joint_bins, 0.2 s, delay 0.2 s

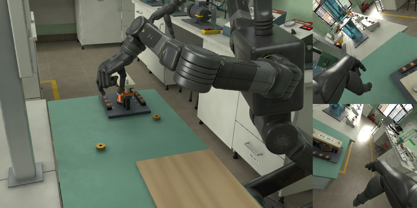R joints 13 124 23 126 105 -62 49, 415 -287 219, 0 0 -100, 100 0 0, 96, tips 15 -12 123, 21 106 124, 4 106 125, -13 107 122, -28 104 102. L joints 118 34 -93 101 68 -91 84, 574 139 136, 1 0 -100, -95 -32 -1, 24, tips 15 -20 124, 15 -74 125, 6 -44 74, -10 -40 66, -22 -39 60. Torso joints 170. Base. Camera 436 1139 556, -1 -91 -42, -100 0 2

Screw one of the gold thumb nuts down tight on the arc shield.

128 128 128 128 128 128 128 255 128 128 128 128 128 128 128 128 128 128 128 128 128 128 128 120 147 124 130 120 141 118 64 128 128 128 128 128 128 128 128 128 128 128 128 128 128 128 128 128 128 128
